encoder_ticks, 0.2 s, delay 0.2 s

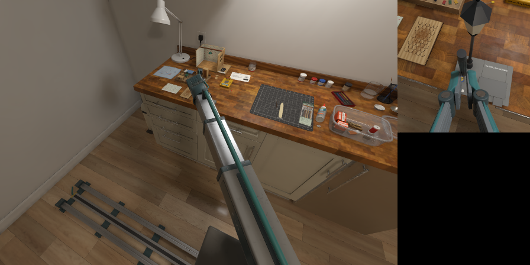R joints -41 97 163 121 -20 -57 27, 757 533 92, 66 20 -72, 31 -95 2, 6. Torso joints 579. Camera 26 203 665, 59 27 -76, 42 -91 0
1579,3149,163,121,1823,1398,2359,6,579

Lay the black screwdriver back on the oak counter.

1606,3180,174,132,1749,1225,1973,0,579
